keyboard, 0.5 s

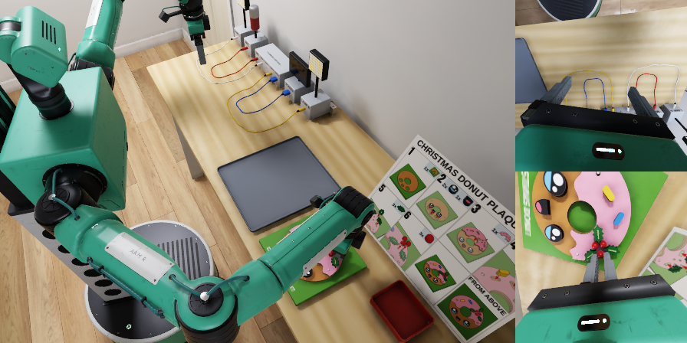R 168 866 430, 0 100 0, 54 0 84, 11. L -232 665 1084, 0 100 0, -21 0 98, 110. Base. Camera 925, -4 77 63, 100 6 0

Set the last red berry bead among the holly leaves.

R> a1 f3 w1 x11
